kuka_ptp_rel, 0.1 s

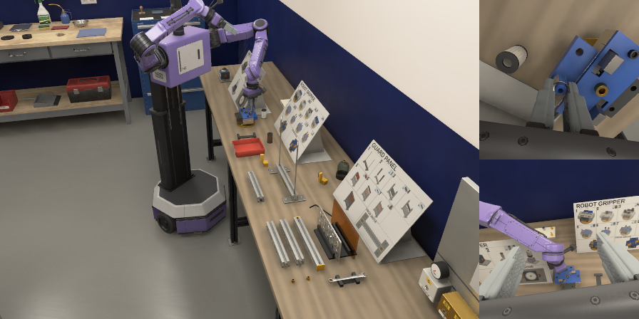R joints 130 39 101 117 86 69 18, 388 48 560, 47 67 -57, 82 -57 0, 94. L joints 107 47 51 118 68 72 31, 418 180 86, 0 0 -100, -30 -95 0, 17. Torso joints 815. Base. Camera 1741 -1558 1138, -53 65 -54, 78 63 -2

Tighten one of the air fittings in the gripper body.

R: PTP_REL {A1 0.03, A2 -0.06, A3 0.00, A4 -0.02, A5 -0.02, A6 0.01, A7 0.04}
L: PTP_REL {A1 0.62, A2 -0.37, A3 -0.74, A4 -0.24, A5 0.77, A6 -0.69, A7 -12.87}
L: GRIP(0.0)
